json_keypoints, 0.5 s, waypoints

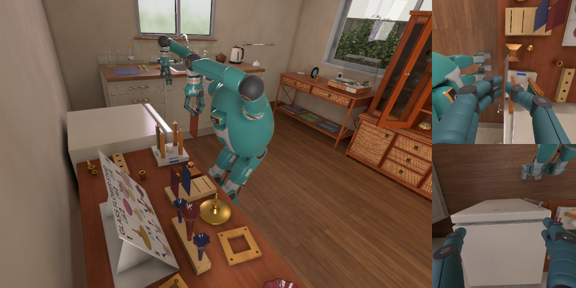R 324 -414 330, 0 0 -100, 0 100 0, 126, tips 0 -75 146, 12 74 147, -12 74 147. L 374 139 318, -5 1 -100, 100 -4 -5, 0, tips 0 7 144, 12 -6 146, -12 -6 147. Base. Camera 818 1030 737, -47 -72 -51, -86 51 8
{"right": {"points": [323.6, -414.3, 450.0, 323.8, -487.3, 329.9, 323.9, -341.2, 330.0], "thumb": [0.0, -74.9, 145.6], "index": [11.5, 73.7, 146.7], "middle": [-11.5, 73.7, 146.7]}, "left": {"points": [379.8, 138.2, 437.4, 384.0, 139.0, 317.0, 364.0, 139.8, 318.0], "thumb": [0.0, 7.4, 144.4], "index": [11.5, -6.4, 145.8], "middle": [-11.5, -5.9, 146.6]}, "base": [0.0, 0.0, 0.000]}

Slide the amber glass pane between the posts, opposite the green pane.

{"right": {"points": [323.0, -414.4, 449.6, 322.9, -487.4, 329.6, 323.1, -341.3, 329.7], "index": [11.5, 73.6, 146.8], "middle": [-11.5, 73.6, 146.8]}, "left": {"points": [401.1, 11.5, 457.2, 401.9, 12.0, 336.8, 382.0, 13.2, 338.3], "thumb": [0.0, -18.5, 127.8], "index": [11.5, 13.5, 134.8], "middle": [-11.5, 15.9, 134.2]}, "base": [0.1, 0.0, 0.000]}
